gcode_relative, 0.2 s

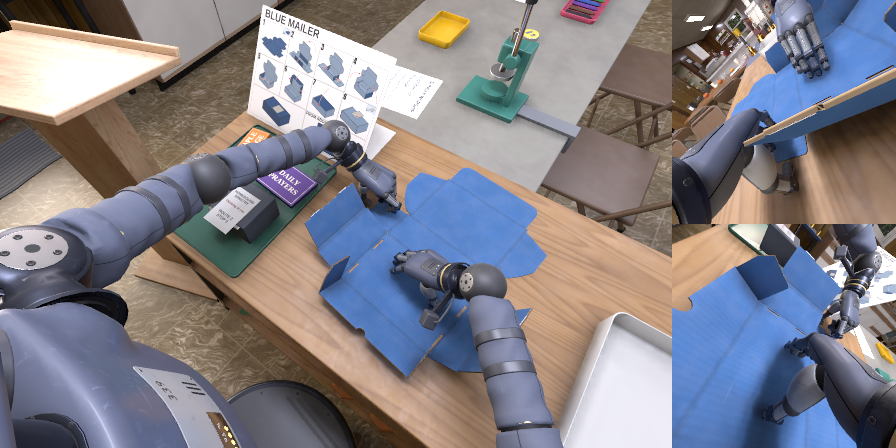R 530 -1 16, 1 2 -100, 7 100 2, 96, tips 16 -7 123, 21 106 124, 4 106 126, -13 107 121, -28 104 102. L 637 200 2, 4 -17 -98, -25 95 -18, 25, tips 16 -19 107, 16 -75 107, 6 -43 74, -10 -40 66, -22 -39 60. Base. Camera 213 -135 794, 34 41 -85, 73 -68 -4

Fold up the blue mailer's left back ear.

T1 G91 G1 X0.0 Y0.0 Z0.0 A0.0 B0.0 C0.0 S95.5
T1 M100 (middle) 1.0 0.0 -0.3
T2 G91 G1 X0.6 Y-3.1 Z-1.1 A0.0 B0.0 C0.0 S25.4
